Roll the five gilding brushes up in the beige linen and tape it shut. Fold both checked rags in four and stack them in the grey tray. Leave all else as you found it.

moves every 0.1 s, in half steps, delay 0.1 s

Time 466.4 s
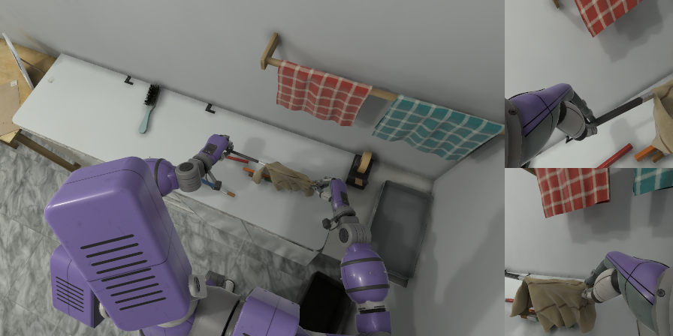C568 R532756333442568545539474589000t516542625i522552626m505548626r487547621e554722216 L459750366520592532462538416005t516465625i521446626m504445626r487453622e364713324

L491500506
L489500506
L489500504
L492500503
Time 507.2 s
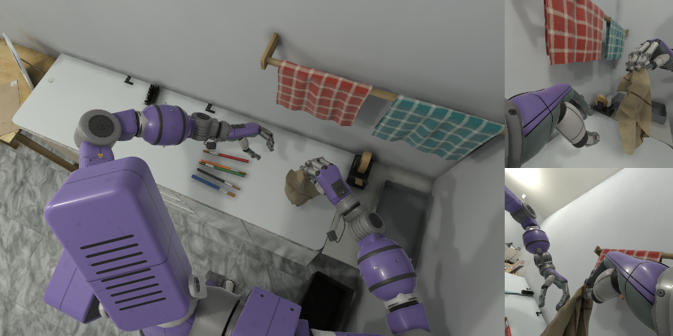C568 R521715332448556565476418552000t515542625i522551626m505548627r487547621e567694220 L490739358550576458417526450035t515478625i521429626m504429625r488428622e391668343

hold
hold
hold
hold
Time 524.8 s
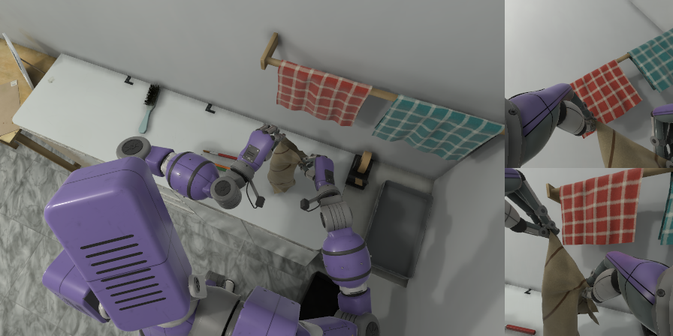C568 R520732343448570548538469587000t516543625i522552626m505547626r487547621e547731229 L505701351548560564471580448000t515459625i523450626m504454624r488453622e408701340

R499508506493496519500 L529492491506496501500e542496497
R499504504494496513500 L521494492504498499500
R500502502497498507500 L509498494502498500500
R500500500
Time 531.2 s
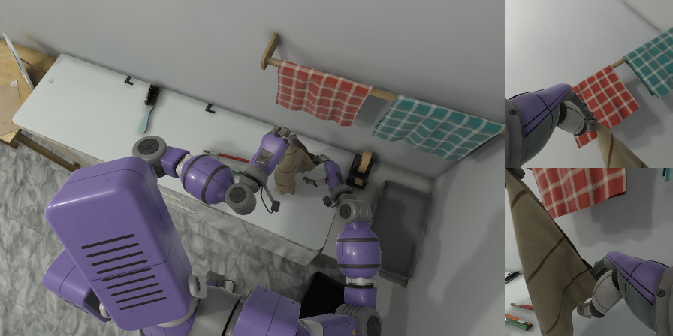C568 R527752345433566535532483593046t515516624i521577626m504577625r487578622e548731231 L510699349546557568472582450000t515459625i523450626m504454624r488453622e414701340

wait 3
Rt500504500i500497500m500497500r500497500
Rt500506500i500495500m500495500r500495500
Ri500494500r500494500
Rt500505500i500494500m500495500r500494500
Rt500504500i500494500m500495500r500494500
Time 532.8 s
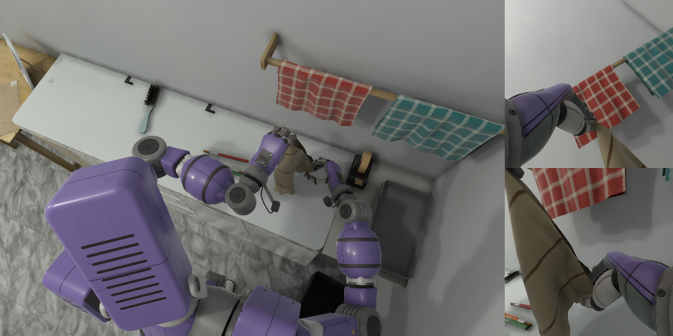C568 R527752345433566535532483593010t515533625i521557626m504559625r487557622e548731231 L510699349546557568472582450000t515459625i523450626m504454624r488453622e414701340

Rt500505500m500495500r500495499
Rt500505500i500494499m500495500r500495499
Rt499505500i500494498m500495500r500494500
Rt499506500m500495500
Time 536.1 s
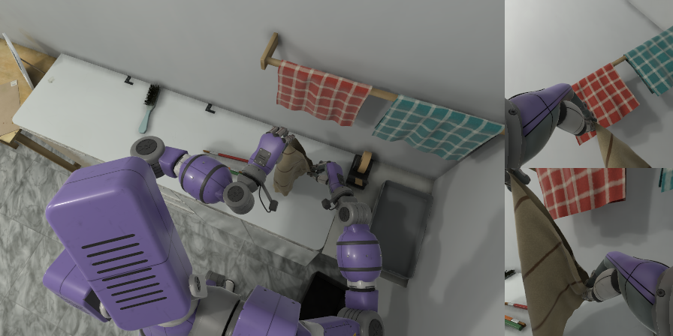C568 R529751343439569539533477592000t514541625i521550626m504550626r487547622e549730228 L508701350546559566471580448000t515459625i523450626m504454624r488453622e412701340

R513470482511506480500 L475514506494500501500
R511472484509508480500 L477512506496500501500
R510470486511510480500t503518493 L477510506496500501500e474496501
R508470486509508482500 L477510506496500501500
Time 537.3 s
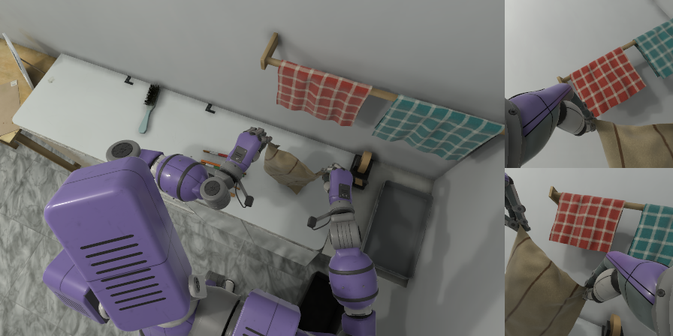C568 R536730335481576563531444577000t514541625i521550625m504549626r487547622e546731215 L493708353545566560471575440000t515459625i523450626m504454624r488453622e394704339

R495464493509512484500 L480510503498498502500
R493466493509512484500 L480510503496498503500
R493464493509512484500 L480510503
R493462493509512484500 L480510501498498500500
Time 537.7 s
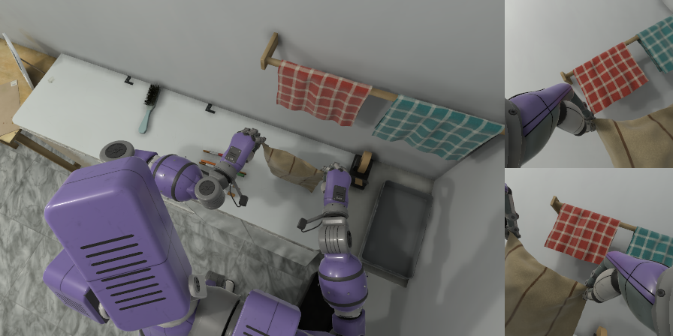C568 R536722333497573569530435570000t514541625i521550625m504549626r487547622e541736216 L488711354543567560471573439000t515459625i523450626m504454624r488453622e390703338

R495464493509512484500 L482508501498496500500
R495472495508510486500 L486506500
R497482496504508489500 L490504502498498502500
R498490498
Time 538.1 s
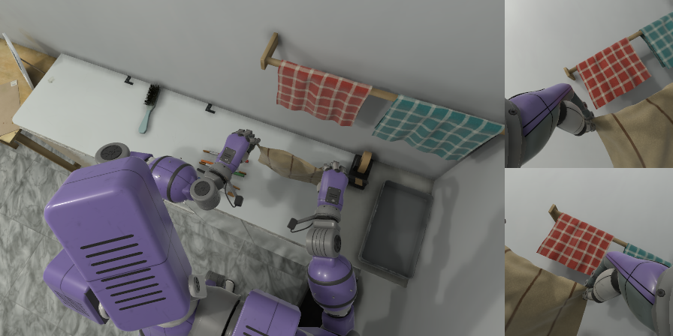C568 R535714332511567573528427563000t514541625i521550625m504549626r487547622e536740219 L484712354542568560472572437000t515459625i523450626m504454624r488453622e386704337

hold
R500500500502500500500
hold
hold
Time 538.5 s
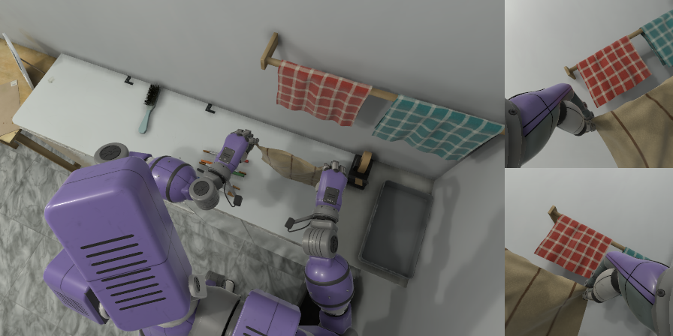C568 R535712332514566574527426561000t514541625i521550625m504549626r487547622e535741220 L484713355541569559472572436000t515459625i523450626m504454624r488453622e386704337

hold
hold
hold
hold
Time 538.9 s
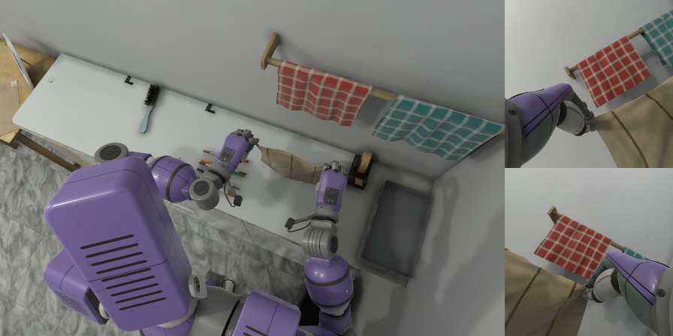C568 R535713332514566574527426561000t514541625i521550625m504549626r487547622e535741220 L484713355541569559472572436000t515459625i523450626m504454624r488453622e386704337

hold
hold
hold
hold
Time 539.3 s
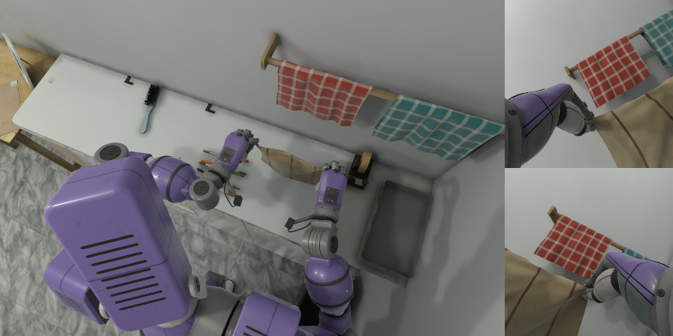C568 R535713332514566574527426561000t514541625i521550625m504549626r487547622e535741220 L484713355541569559472572436000t515459625i523450626m504454624r488453622e386704337

hold
hold
hold
hold
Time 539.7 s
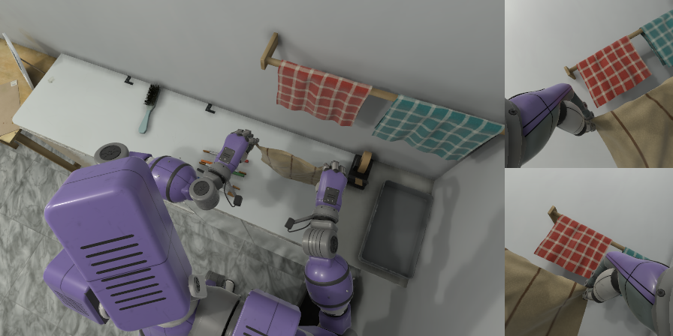C568 R535713332514566574527426561000t514541625i521550625m504549626r487547622e535741220 L484713355541569559472572436000t515459625i523450626m504454624r488453622e386704337

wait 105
R506500509 L505500507
R513502518 L509502519
R521504527498502500500 L515502530502500498500e505492503
R526502534498502498500 L521502537e507490505
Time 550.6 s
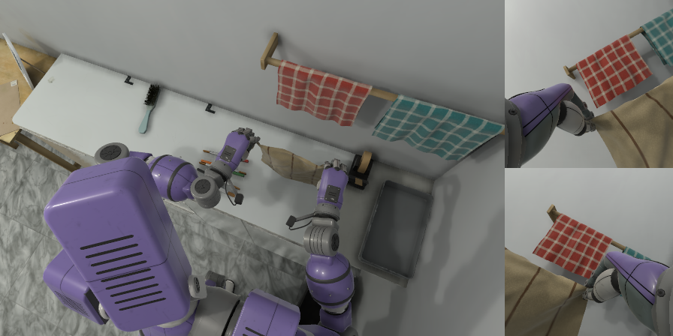C568 R537713334514566574528426561000t514541625i521550625m504549626r487547622e536741223 L485713357541569559472572436000t515459625i523450626m504454624r488453622e386703338

R527504540498502498500 L521504541e509494505
R527506540 L521506541e509498503
R523508541498502498500 L521508541e511500502
R521510539 L519510539502500498500e511500502
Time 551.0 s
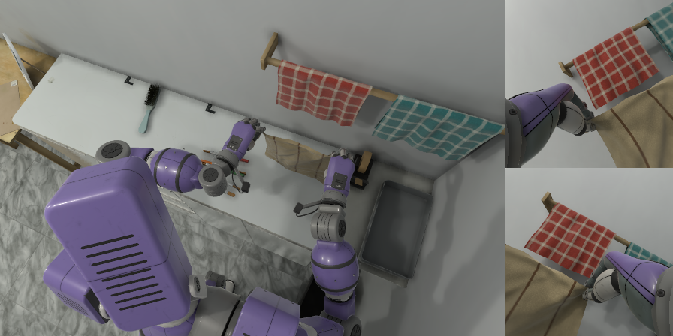C568 R543714343516567572528427562000t514541625i521550625m504549626r487547622e538739231 L490714366542568560472572437000t515459625i523450626m504454624r488453622e389703338

R519520537 L517518540
R516524534 L516522534
R507530515500500500500 L506532513
R497536492498500500500 L497538492498500502500
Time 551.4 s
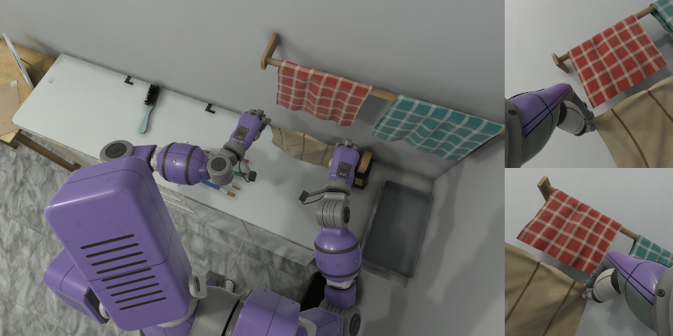C568 R547718350516568572528427562000t514541625i521550625m504549626r487547622e538740235 L493717374542567560473573437000t515459625i523450626m504454624r488453622e391704338

R490536475 L488534478
R486534468498500500500 L486532468498500500500e488514492
R486532468498500502500 L486532468498500500500
R486534468496500503500 L486536468
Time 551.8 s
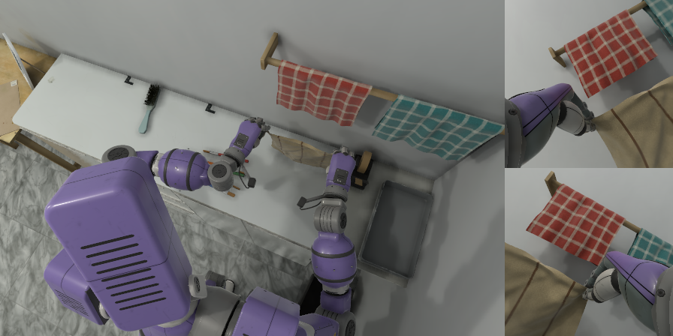C568 R544726345516569571528428564000t514541625i521550625m504549626r487547622e533743226 L491726369542569559472572436000t515459625i523450626m504454624r488453622e389708336

R484532468 L486534468496500501500
R484530468498500500500 L484530468
R486532468 L484532468496500503500
R486532468496500501500 L484532468e492514491
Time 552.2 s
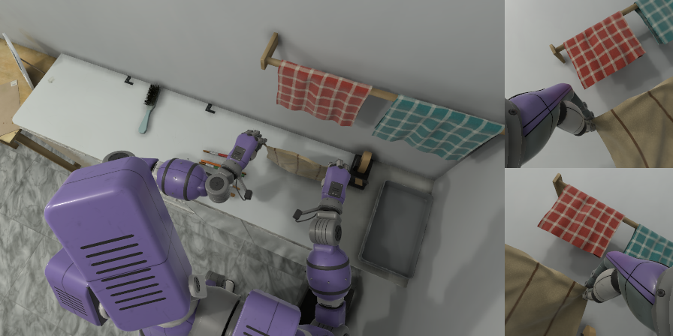C568 R541733338515570569529430565000t514541625i521550625m504549626r487547622e529745218 L488733362541570558472570435000t515459625i523450626m504454624r488453622e386713333

R486532468 L486532468e492514491
R487532470498500502500 L487532470498500500500e494516489
R485534470498500502500 L486534468e494518487
R484534468 L486534468498500502500
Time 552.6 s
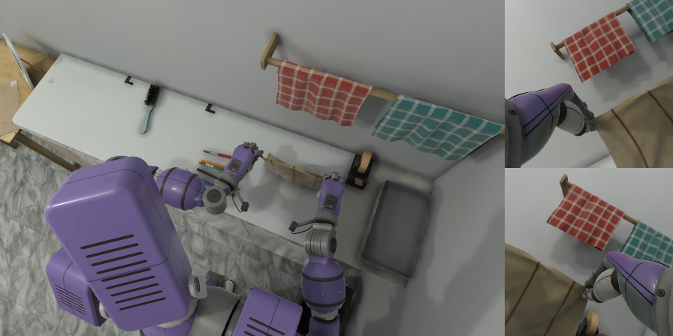C568 R539740332515572568529431566000t514541625i521550625m504549626r487547622e525745211 L485740356541571557471569434000t515459625i523450626m504454624r488453622e385715332

R486536468498500500500 L486536468
R487534470 L487534470498500500500
R487534470498500500500 L487532470
R487534470 L487534470498500500500
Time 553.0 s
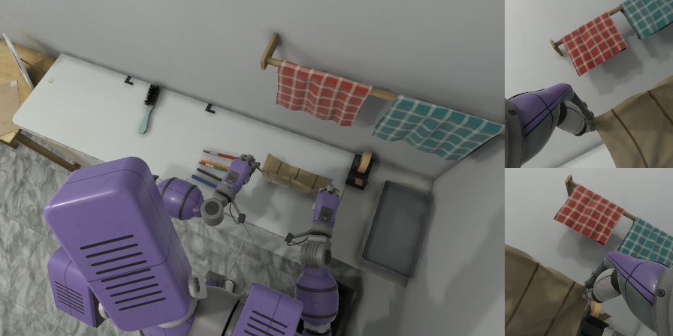C568 R535747325514572568530432567000t514541625i521550625m504549626r487547622e519746203 L482747349540572556471568433000t515459625i523450626m504454624r488453622e384720328

R487536470498500500500 L486536468e496516489
R487536470496500501500 L487534470498500500500
R487536470 L487534470496500503500
R485534470498500502500 L487534470
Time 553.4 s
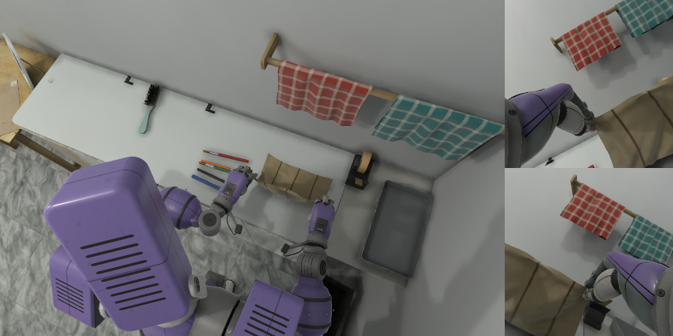C568 R532756317514574566530433568000t514541625i521550625m504549626r487547622e511745194 L479756341540573555470567432000t515459625i523450626m504454624r488453622e382725324

R487534470 L487534470498500500500
R487534470 L487536470
R487534470498500500500 L487536470498500500500
R487534470 L487534470e498514486
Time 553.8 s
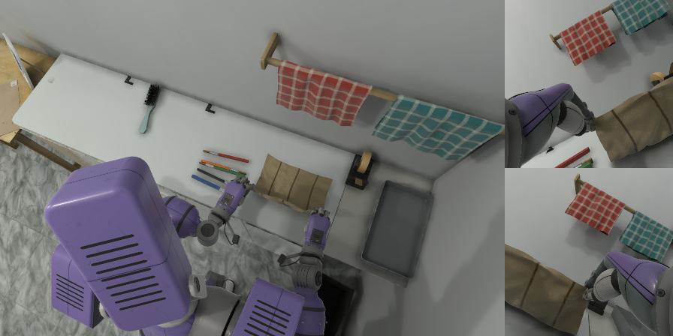C568 R529763311513574566530434569000t514541625i521550625m504549626r487547622e506744189 L476762335540574554470566431000t515459625i523450626m504454624r488453622e381728321

R487536470498500500500 L487534470498500502500e500512488
R487536470496500501500 L487536470
R487534470 L487536470498500500500
R487534470 L487532470498500500500
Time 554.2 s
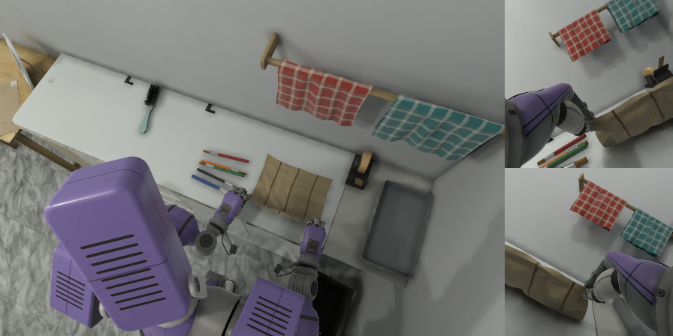C568 R526771304513576564531436570000t514541625i521550625m504549626r487547622e498741183 L473771327539575553469565430000t515459625i523450626m504454624r488453622e380733316

R487534470 L487534470
R487534470 L487534470
R484534468 L484534468e501514484
R484534468 L484534468
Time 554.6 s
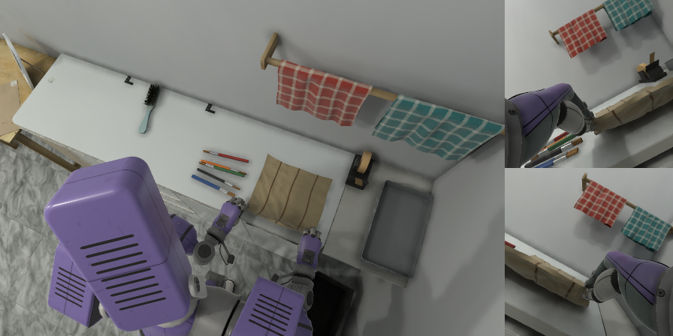C568 R523779297513576564531436570000t514541625i521550625m504549626r487547622e491739179 L470779321539576553469564430000t515459625i523450626m504454624r488453622e380736312

R484532466 L484532466
R486528466502502500500 L486526466502500498500
R487520470504502499500 L489520469504500497500
R490512477504500499500 L490512477504500499500
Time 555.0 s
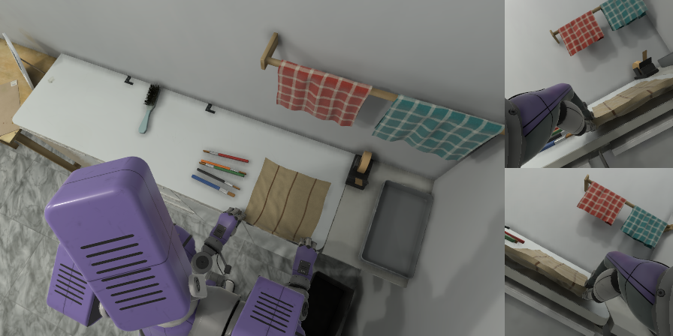C568 R520785290514575564531435569000t514541625i521550625m504549626r487547622e485737178 L467785314539575553470565430000t515459625i523450626m504454624r488453622e380739308

R496506489 L494506489504500499500
R500502498502500500500
hold
hold
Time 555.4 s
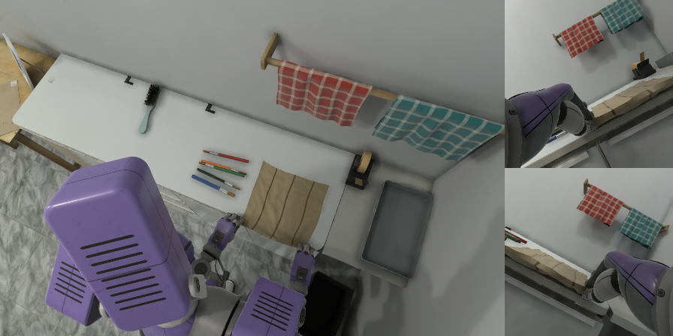C568 R519786287514574566531433568000t514541625i521550625m504549626r487547622e482736177 L465786311540573555470567432000t515459625i523450626m504454624r488453622e380740306

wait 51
Rt503517494m500496497r500501500 Lt502485494i497510496m500501499
Rt502507497i500499499m500504499r499509501 Lt501495497i498501499m500493501r499492501
Rt502489499i501517502m500513500r498524503 Lt501512500i499484502m500482502r499479502
Rt501478500i500524501m500523500r499523500 Lt501523500i500477500m499471503r500476501
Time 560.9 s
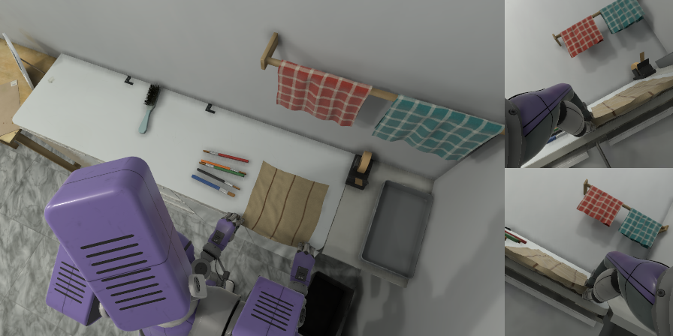C568 R519786287514574566531433568000t514540624i521554626m504555625r486556623e482736177 L465786311540573555470567432000t514461624i521448626m504447625r487444623e380740306

Rt501476500i500520500m500519500r501515499 Lt502523500i500476500m500480500r500479500
Rt500485500i500512498m500513500r502508498 Lt500514500i500485498m500488499r501489498
Rt500495500r501506499 Lt500504500i500494499
Li500499499
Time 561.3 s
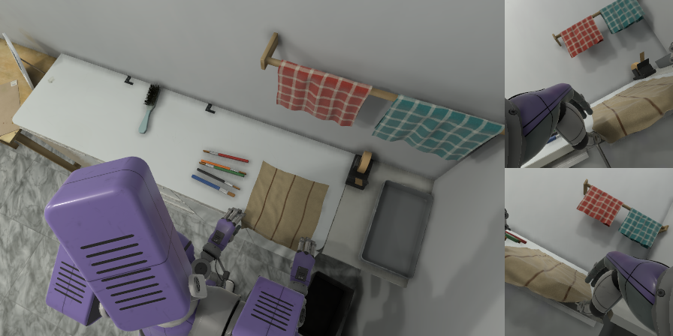C568 R519786287514574566531433568040t515518625i521574626m504574625r487573622e482736177 L465786311540573555470567432042t515482624i521425626m504426625r487425622e380740306

hold
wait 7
R499502496 L498500498
R498504488 L492504491
R498506476498500500500 L485506482498500502500e495500497
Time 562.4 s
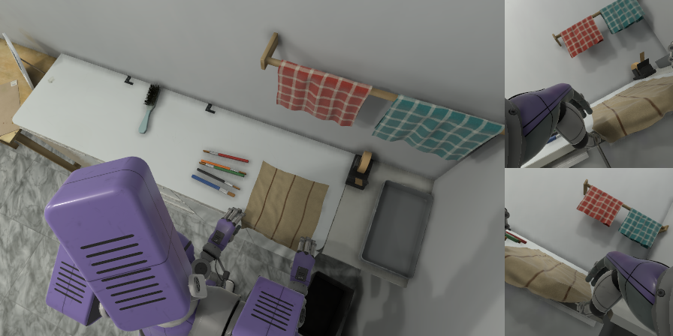C568 R519786287514574566531433568042t515518625i521575625m504575625r487576622e482735176 L465786311540573555470567432042t515482625i521425625m504425625r488424621e379740305

R502502463492500501500 L470504477492500503500e484494499
R509498456489498504500 L460498479487500506500
R520492462485498507500 L458492491483500509500
R527486471483500509500 L460484505481498509500
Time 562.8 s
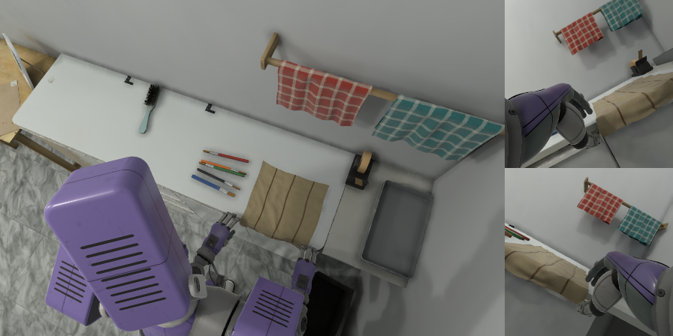C568 R519787280512577562531437571042t515518625i521575625m504575625r487576622e483731171 L459787306538577551468562429042t515482625i521425625m504425625r488424621e376739305

R528478483483500509500 L464472516480498512500
R523476490487500506500 L473466519482500511500
R513484496492500503500 L486478511
L496492503
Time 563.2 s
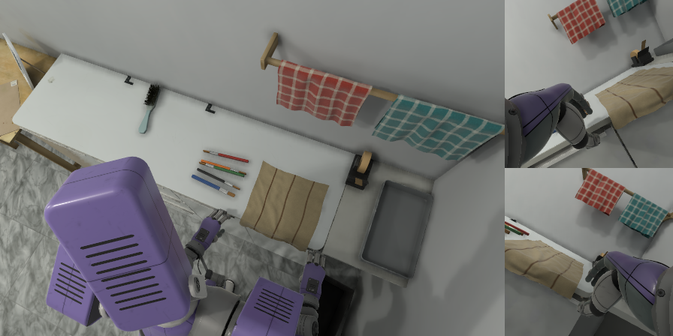C568 R525783275507585552535449579042t515518625i521575625m504575625r487576622e497724165 L451781309531587538464548420042t515482625i521425625m504424625r488424621e365730309

hold
L500500500500498500500
hold
hold
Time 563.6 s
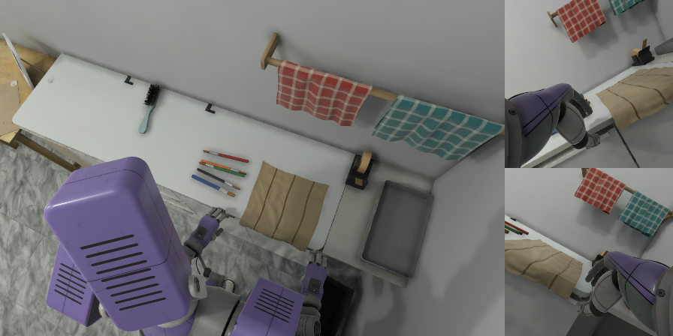C568 R525782274507585552535449579042t515518625i521575625m504575625r487576622e497724165 L451781309530587538465548420042t515482625i521425625m504424625r488424621e366731309

hold
R502498500 L498498502498500500500i500499500
R510486496494500503500 L490482512493500505500t500506500i500494500m500494500r500494500e489478516
R517474493489500506500 L478468524487500508500t500509500i500491500m500491500r500492500e476460524
R519472495489498506500 L473470531482498511500m500493500r500493500e468450524
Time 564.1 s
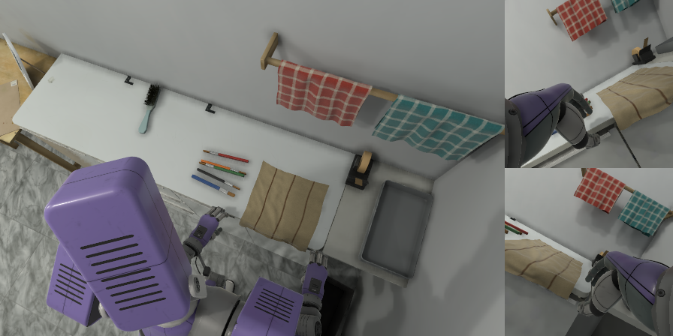C568 R527780274506587550535452580042t515518625i521575625m504575625r487576622e502721164 L449778310528589535463544418048t515484625i521422625m504421625r488421621e363726312

R518476499489498506500 L472476537482496513500e467448522
R515478504491500506500 L475480543484496511500e471450521
R513484506493500505500e547482504 L478488548486496511500e475452519
R512486508492500503500e548484506 L481490552488496510500e478454516
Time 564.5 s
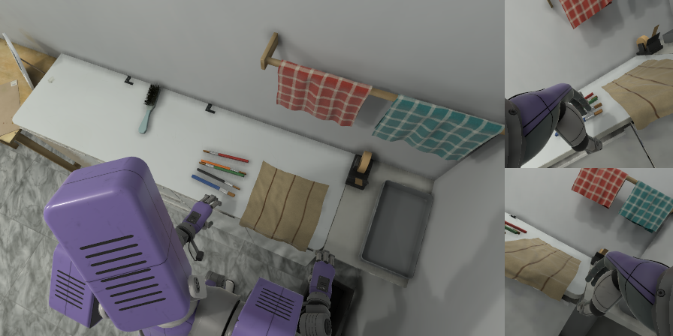C568 R530776274501591543537460584042t515518625i521575625m504575625r487576622e514715163 L443774318519595523462529412059t515490625i521416625m504416625r488416621e356715316

R512486510494500503500 L485490551489496508500e482456513
R512488512494500503500 L485492553489496508500e486462513
R512488512492500503500 L487494555488496510500e490464514
R512490512492500503500 L491496556488496510500e496468515
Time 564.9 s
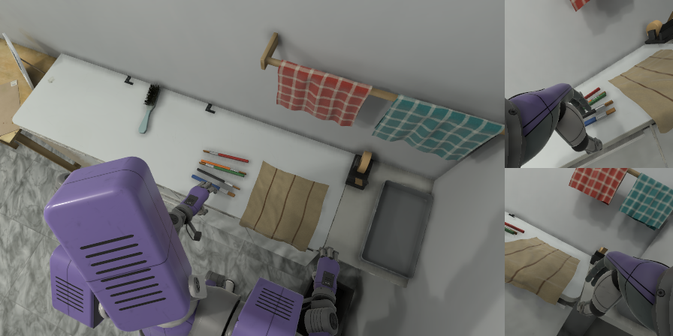C568 R532773275499592539538464585042t515518625i521575625m504575625r487576622e520714165 L439772328513598516463520409059t515490625i521416625m504416625r488416621e354708319

R513490514492500503500 L495496556488496510500
R513492514494500503500 L499502553487498508500
R513494514496500503500 L505510552491498508500
R513496514494500503500 L507518550493498507500
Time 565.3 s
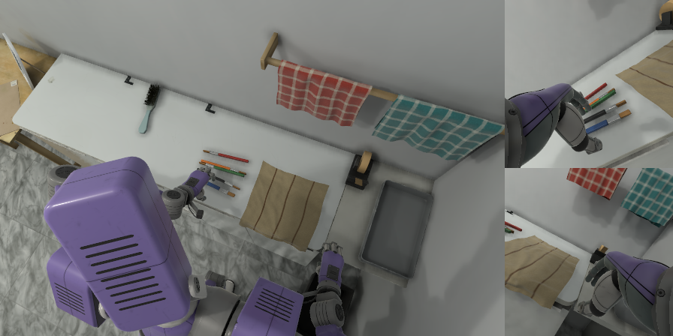C568 R535771279496594533539470587042t515518625i521575625m504575625r487576622e530711170 L438772341505600506465507407059t515490625i521416625m504416625r488416621e355702323

R513496514 L508524545493498505500
R508498511496500501500 L508524533493498505500
R503498508 L508518521
L504510511498500502500
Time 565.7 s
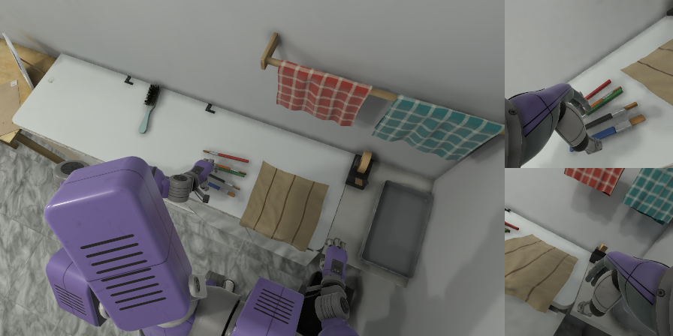C568 R537770281495595530539474588042t515518625i521575625m504575625r487576622e535711173 L439777350500600500466500406059t515490625i521416625m504416625r488416621e359703325

hold
R500500500
hold
hold
L498506498500504500500
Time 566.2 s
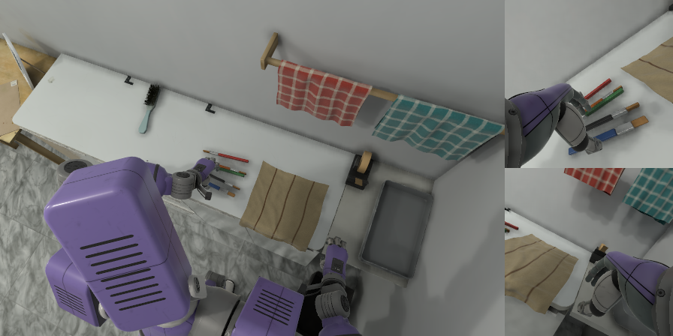C568 R538770281495595530539474588042t515518625i521575625m504575625r487576622e536711173 L440778351500600500466500406059t515490625i521416625m504416625r488416621e360703326

L498514498500508500500
L498520498502514500500
L497526496502516500500e496498499
L499528496500514500500
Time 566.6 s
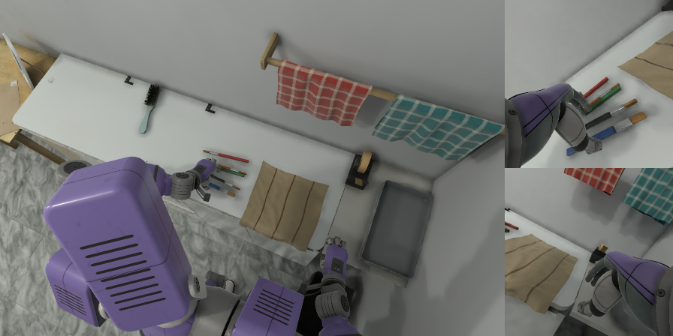C568 R538770281495595530539474588042t515518625i521575625m504575625r487576622e535711173 L439781350500600500459500409059t515490625i521416625m504416625r488416621e359704325

L502526500500508500500
L500522500500504500500
L498518500
hold
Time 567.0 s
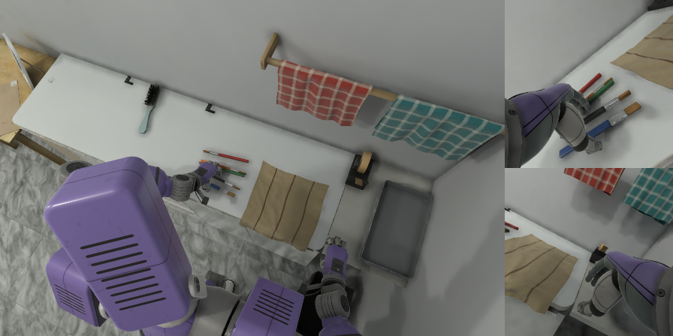C568 R538770281495595530539474588042t515518625i521575625m504575625r487576622e535711173 L439787350500600500453500412059t515490625i521416625m504416625r488416621e360705325

hold
L502500500
hold
L500500500t500495500i500503500m500503500r500503500
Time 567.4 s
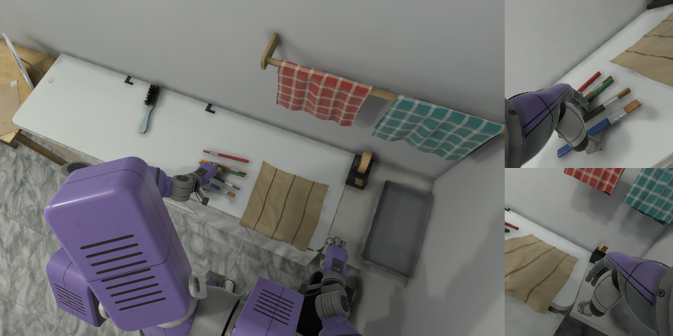C568 R538770281495595530539474588042t515518625i521575625m504575625r487576622e535711173 L439788350500600500453500412059t515490625i521416625m504416625r488416621e360706325

Lt500493500i500505500m500505500r500505500
Li500505500m500505500r500505500
Lt500496500i500505500m500505500r500505500
Lt500496500i500505500m500505500r500505500
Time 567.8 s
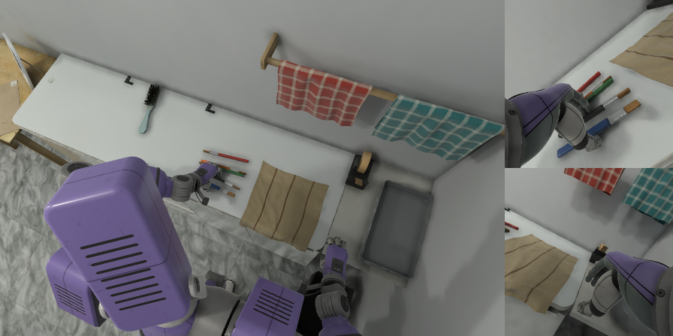C568 R538770281495595530539474588042t515518625i521575625m504575625r487576622e535711173 L439787350500600500453500412048t515484625i521421625m504421625r488421621e360706325

Li500505500m500505500r500505500
Lt500496500i500505500m500505500r500505500
Lt500496500i500505500m500505500r500505500
Lt500496500i500504500m500505500r500505500
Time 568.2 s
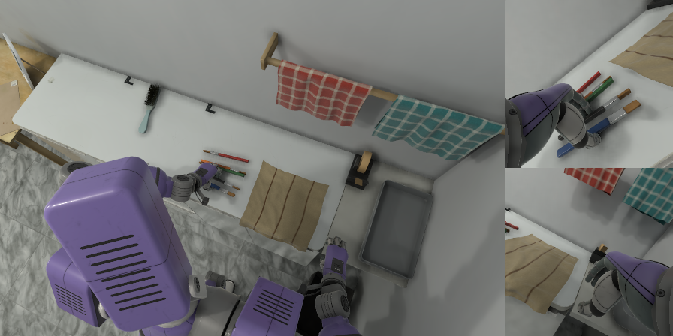C568 R538770281495595530539474588042t515518625i521575625m504575625r487576622e535711173 L439787350500600500453500412039t515481625i521426625m504427625r488426622e360706325

Lt500495500i500505500m500505500r500505500
Lt500495500i500504500m500505500r500505500
Lt500495500i500504500m500505500r500505500
Lt500495500i500505500m500505500r500505500
